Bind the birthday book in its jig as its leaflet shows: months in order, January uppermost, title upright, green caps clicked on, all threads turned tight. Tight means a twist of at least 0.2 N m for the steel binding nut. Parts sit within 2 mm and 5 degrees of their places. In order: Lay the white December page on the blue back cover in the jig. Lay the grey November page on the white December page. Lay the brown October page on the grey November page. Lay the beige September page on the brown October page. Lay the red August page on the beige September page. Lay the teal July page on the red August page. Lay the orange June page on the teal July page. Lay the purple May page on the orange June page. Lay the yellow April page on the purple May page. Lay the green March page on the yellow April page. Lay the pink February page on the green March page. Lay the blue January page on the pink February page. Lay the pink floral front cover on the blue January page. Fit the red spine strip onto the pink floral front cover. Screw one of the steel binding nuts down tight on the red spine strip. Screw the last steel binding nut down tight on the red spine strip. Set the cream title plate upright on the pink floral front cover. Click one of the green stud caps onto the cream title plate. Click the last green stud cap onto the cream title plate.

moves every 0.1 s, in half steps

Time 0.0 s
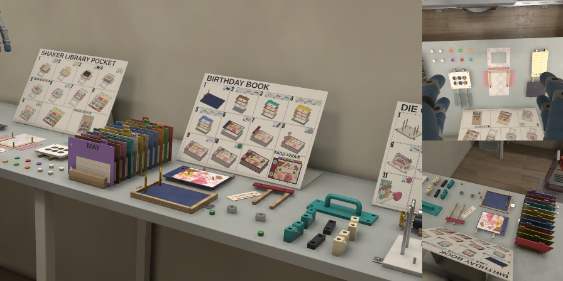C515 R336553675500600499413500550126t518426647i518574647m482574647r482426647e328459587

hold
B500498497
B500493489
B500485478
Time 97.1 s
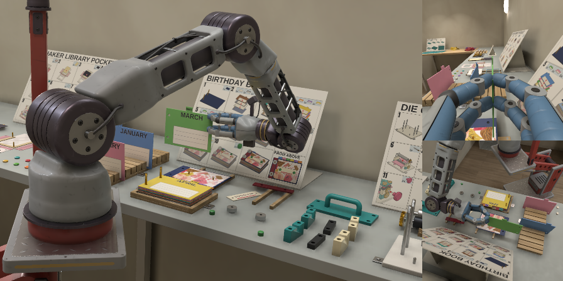C515 R507595649413505549549503587000t519495646i518506646m482506646r482494646e512527573

R532500437465502516500
R507500432450504522500
R493504430440506526500m500458467
R491510429439506527500
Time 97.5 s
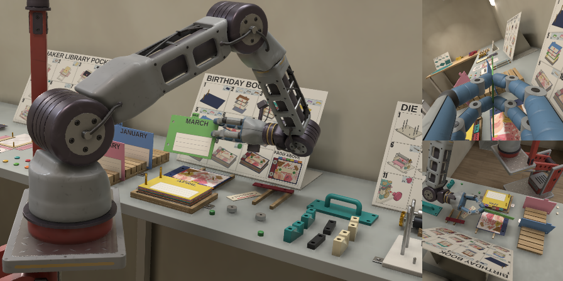C515 R510595635414508550549539578000t519495646i518506646m482506646r482494646e515520565

R491516429440506529500
R492520431440504529500
R491524429437504528500
R491528429437504528500
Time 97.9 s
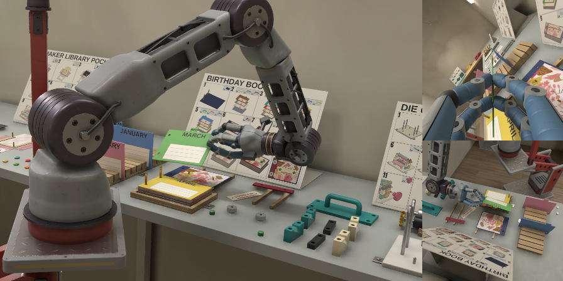C515 R508599620414512549539578549000t519495646i518506646m482506646r482494646e517516558

R491532429439506527500
R492538431439506527500
R489538430439504527500
R492538435443504526500
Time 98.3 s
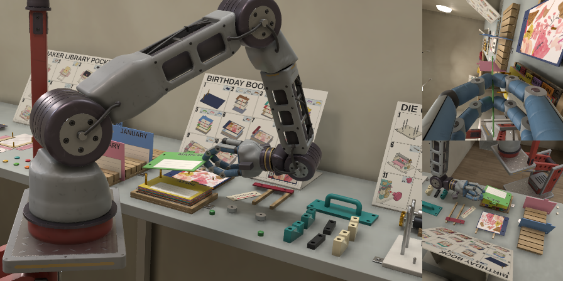C515 R506608603412516546519598502000t519495646i518506646m482506646r482494646e520516552

R494528458463502517500
R497516485
R500508500
R501502502i499460468
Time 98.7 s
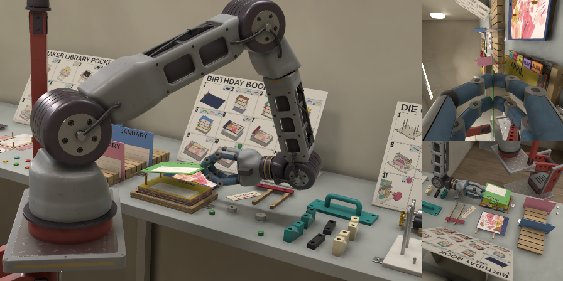C515 R506611599412517544514599491000t519495646i518506646m482506646r482494646e522518551

hold
hold
R500504500
R497506499
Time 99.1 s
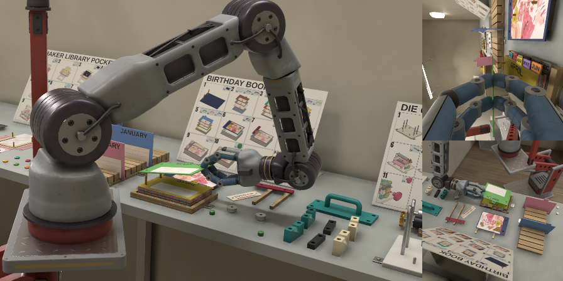C515 R505612599412517544514599491000t519495646i518506646m482506646r482494646e523518551

R497508499
R498508501
R501506502499502498500
R499504503i499460467m499458468r499540469
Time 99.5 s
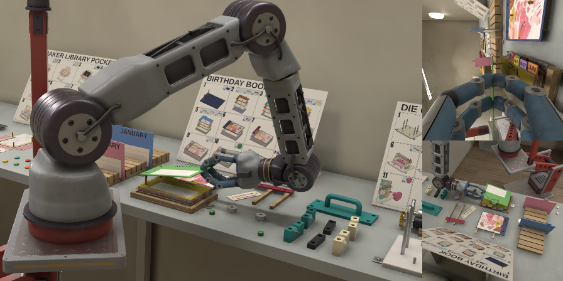C515 R505613600412518545515598491000t519495646i518506646m482506646r482494646e523519551

R498502501500500500500
R497504499
R498504497
hold
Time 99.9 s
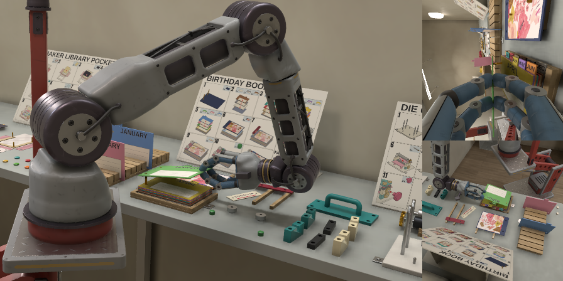C515 R505614599412517545515599491000t519495646i518506646m482506646r482494646e523519551

R502504499
R503506501
R500516500499500498500
R497524499497500495500
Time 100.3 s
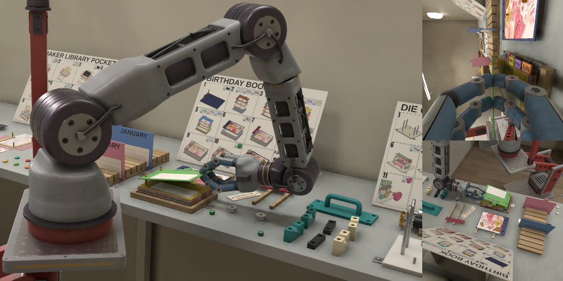C515 R505616599412518544516598490000t519495646i518506646m482506646r482494646e524520552

R498520501
R500508500
hold
hold
Rt501523486i499467477m499467478r499532478
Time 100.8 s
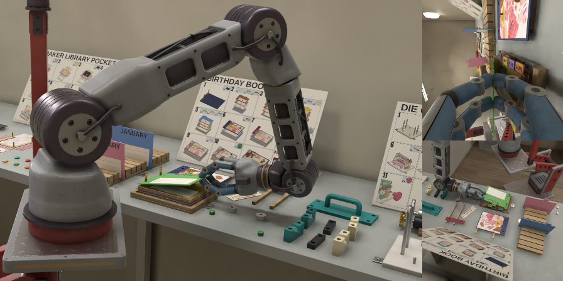C515 R505618599413520544517598490000t519495646i518506646m482506646r482494646e524521552

Rt500508496i500487494m500487494r500512494
Rt500499500i500500501m500500501r500500501
Ri500501500m500501500r500499500
hold
Rt500500499i500500499m500500499r500500499
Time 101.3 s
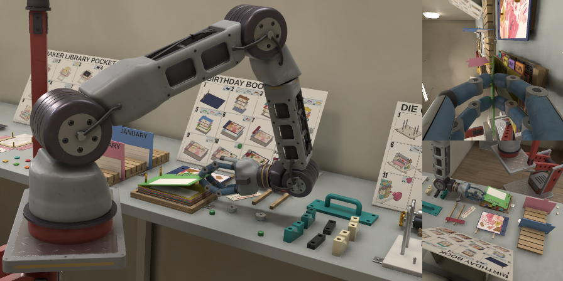C515 R505618599413520544517598490000t519492647i518509646m482508647r482492647e524521552

Rt500498499i500502499m500502499r500498499
hold
Rm500502499
Rm500501500
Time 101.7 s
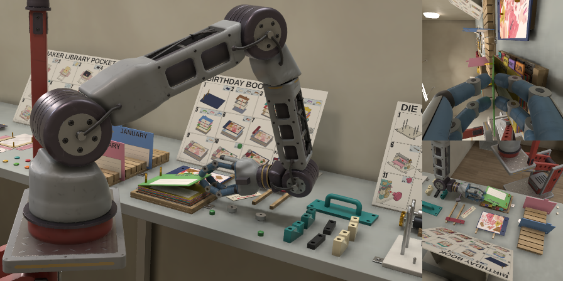C515 R505618599413520544517598490004t519490646i518510646m482510646r482490646e524521552

R503500498i500499500
R522498483i500499500
R540494470
R540484470
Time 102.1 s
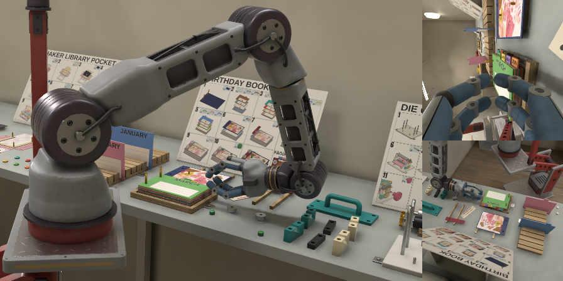C515 R510617595413520544517598489004t519490646i518510646m482511646r482490646e526522549

R524472482505500497500i500501500
R495462496525496488500t500499501i500501501m500501501r500499501
R466456511547494480500i500502501m500501500
R449456517556492476500t500499501
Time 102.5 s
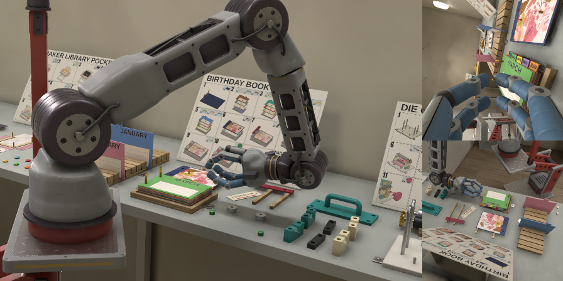C515 R507609596413518546527596513006t519489646i518511646m482511647r482489647e523516547

R446460520560494474500t500499500
R442470522560494474500
R437478525560492474500
R430488528560492474500
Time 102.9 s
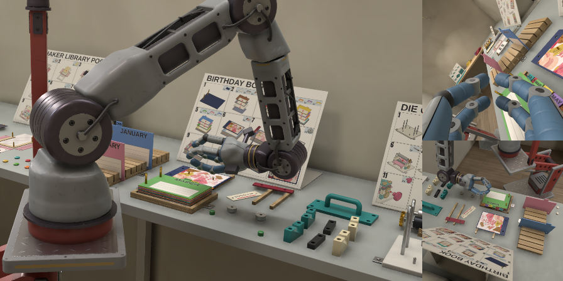C515 R495603601414514549542574552007t519488646i518511646m482512646r482489647e517508550

R425494532560492474500
R421504534560492474500
R418510536560492474500
R415514535558494475500
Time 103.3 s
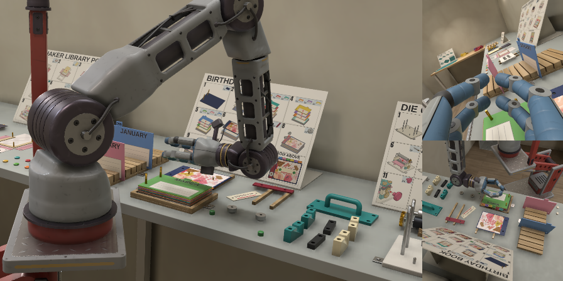C515 R477604608413509549549536580007t519488646i518511646m482512646r482489647e511508559

R415518535555494477500
R418524539547494480500
R425528539538496484500
R454520524522498490500
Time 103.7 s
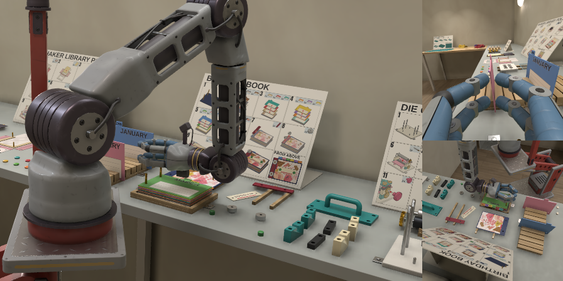C515 R462608615413505548549505587007t519488646i518511646m482512646r482489647e504513571

hold
R500500500
R500500500500500500500
hold
R495500503
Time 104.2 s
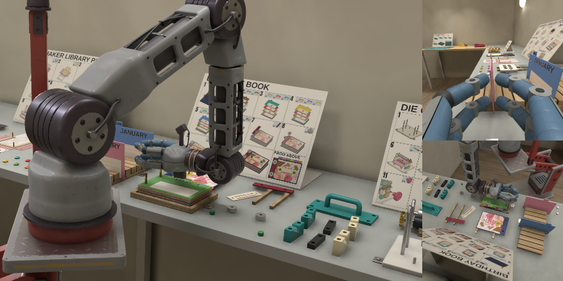C515 R460609616413504548548501587007t519488646i518511646m482512646r482489647e503514573

R465506519
R433512533
R438510533
R463504520
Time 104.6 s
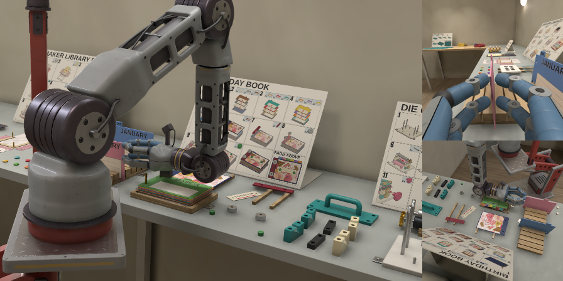C515 R450611621412504548548501588007t519488646i518511646m482512646r482489647e496515580

R484502508
hold
hold
hold
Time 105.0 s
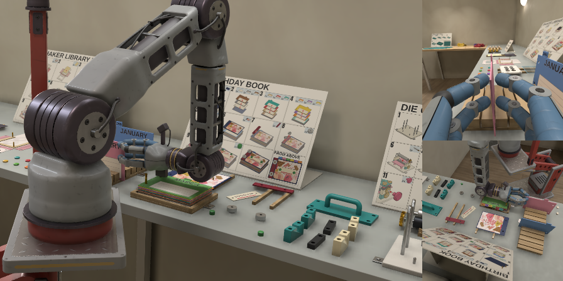C515 R448611622413504548548501588007t519488646i518511646m482512646r482489647e495515581

R501500502r500501500
R502498503t500504500i500496500m500497500r500504500
R501494502i500495500m500496500r500505500
R503484498t500504500m500496500r500505500
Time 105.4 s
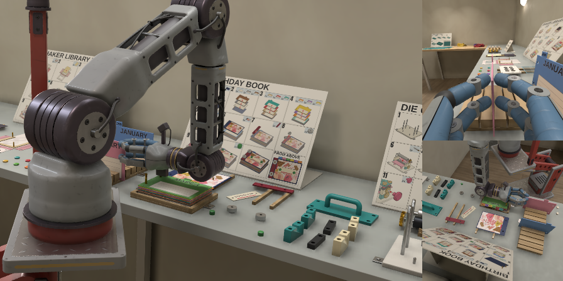C515 R448610623413504548548501587002t519491646i518509647m482510646r482491647e495515581

R514464493t500504500i500495500m500496500r500505500
R529446485t500501500i500498499m500499500r500502499
R550440474t500512494i500481490m500482491r500519490
R569446463t500523485i500465476m500467477r500534476
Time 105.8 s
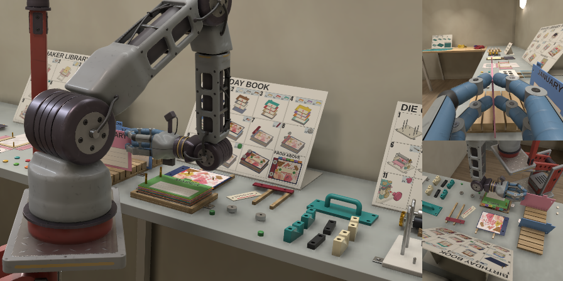C515 R454601620413505548549501587000t519493647i518507647m482508647r482494647e496506573

R582460454t500530479i500458466m500458467r500542466
R588476452i500461469
R592488450m500460469r500540468
R592496450t499527481
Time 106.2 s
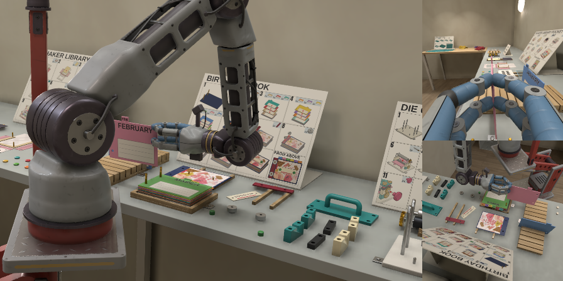C515 R473595609413505549549501587000t519495645i518505645m482507645r482495645e505502560

R585500455493500504500
R572502464482502510500
R555500477463504517500
R539502490448506523500
